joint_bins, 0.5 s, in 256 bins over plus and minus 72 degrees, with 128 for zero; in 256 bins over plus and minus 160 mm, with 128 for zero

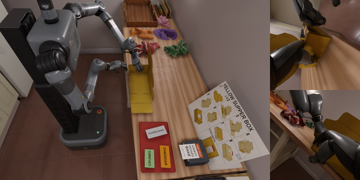R joints 16 19 -82 103 -47 -67 84, 388 129 864, 45 16 -88, 83 28 48, 47, tips 17 15 124, 26 78 125, 6 79 125, -15 79 121. L joints 46 70 -87 98 -10 13 26, 543 152 849, 55 -13 -82, 9 99 -10, 5, tips 16 -48 123, 26 -69 124, 6 -69 124, -15 -69 121. Torso joints 709. Base. Camera 368 -780 1743, 10 62 -78, 99 -8 6

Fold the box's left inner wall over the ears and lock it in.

130 126 130 127 131 127 125 126 128 128 128 128 128 128 128 128 128 128 128 128 128 128 128 128 128 128 128 0 128 128 128 128 128 128 128 128 128 128 128 128 128 128 128 128
